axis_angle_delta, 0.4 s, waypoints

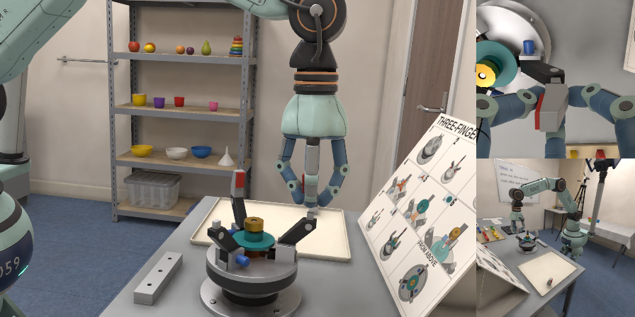R 589 -45 174, 4 -3 -100, 87 -48 5, 10, tips 0 -17 145, 15 10 146, -4 2 145. Base. Camera 595 -646 372, -18 95 -24, 98 20 4

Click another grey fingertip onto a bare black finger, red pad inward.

position: 0.0 -0.1 -0.5; rotation: -0.79 -0.52 -0.33 0.4; gripper: 0.0; thumb: 0.0 1.3 -0.7; index: -1.6 -1.4 -1.1; middle: 1.3 -0.7 -0.9
base: 0.0 0.0 0.0
